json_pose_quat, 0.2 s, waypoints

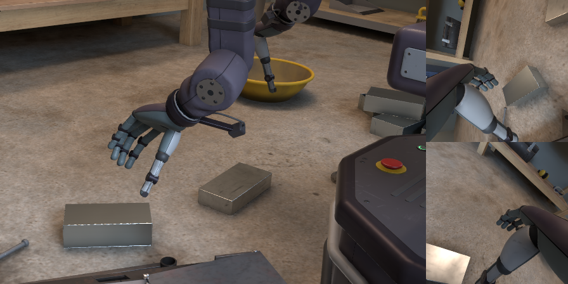R 666 -136 249, 0 0 -100, 100 0 0, 114, tips 15 -24 137, 21 109 141, 4 109 141, -13 110 136, -28 111 118. L 588 265 166, 21 45 -87, -91 43 1, 104, tips 15 17 139, 21 -101 140, 4 -102 140, -12 -102 136, -28 -105 121. Camera -134 908 636, 60 -70 -38, -74 -67 7
{"right": {"position": [0.666, -0.136, 0.249], "rotation": [0.000, -0.707, -0.707, 0.001], "gripper": 0.114, "thumb": [0.015, -0.024, 0.137], "index": [0.021, 0.109, 0.141], "middle": [0.004, 0.109, 0.141], "ring": [-0.013, 0.110, 0.136], "little": [-0.028, 0.111, 0.118]}, "left": {"position": [0.588, 0.265, 0.166], "rotation": [0.214, -0.518, 0.817, 0.139], "gripper": 0.104, "thumb": [0.015, 0.017, 0.139], "index": [0.021, -0.101, 0.140], "middle": [0.004, -0.102, 0.140], "ring": [-0.012, -0.102, 0.136], "little": [-0.028, -0.105, 0.121]}}

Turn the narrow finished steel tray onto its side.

{"right": {"position": [0.667, -0.136, 0.249]}, "left": {"position": [0.621, 0.245, 0.129], "rotation": [0.287, -0.453, 0.829, 0.159], "ring": [-0.013, -0.102, 0.136], "little": [-0.027, -0.105, 0.121]}}
